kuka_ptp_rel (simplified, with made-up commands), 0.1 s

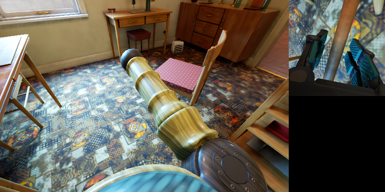R joints 97 13 -39 93 -35 5 8, 544 -797 244, -4 -58 -81, -21 80 -56, 47. Torso joints 233. Base. Head -40 43. Camera 114 -54 1087, 56 -47 -68, -64 -77 0

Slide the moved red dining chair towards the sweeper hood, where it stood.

PTP_REL {A1 0.14, A2 0.08, A3 0.09, A4 0.01, A5 -0.10, A6 -0.13, A7 -0.06}
GRIP(7.0)
